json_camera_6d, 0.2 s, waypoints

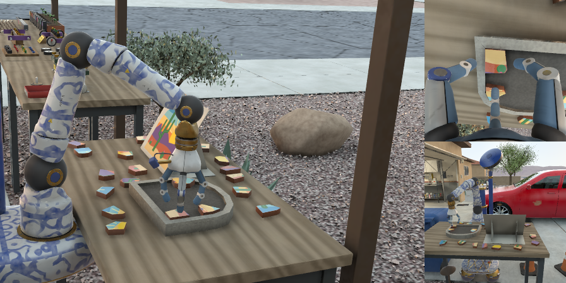R -82 160 1600, -9 96 26, 1 -26 97, 74, tips 0 -45 146, 39 23 147, -39 22 147. Base. Camera 709, 6 -95 -30
{"arm": {"position": [-0.082, 0.160, 1.600], "rotation": [-0.996, -0.093, -0.012, 0.012, -0.255, 0.967], "gripper": 0.074, "thumb": [0.000, -0.045, 0.146], "index": [0.039, 0.023, 0.147], "middle": [-0.039, 0.022, 0.147]}, "base": [0.000, 0.000, 0.000]}

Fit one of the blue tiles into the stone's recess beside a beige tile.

{"arm": {"position": [-0.056, 0.154, 1.611], "rotation": [-0.988, -0.118, 0.098, 0.125, -0.245, 0.961], "gripper": 0.078, "thumb": [0.000, -0.047, 0.146], "index": [0.041, 0.024, 0.147], "middle": [-0.040, 0.023, 0.146]}, "base": [0.000, 0.000, 0.000]}
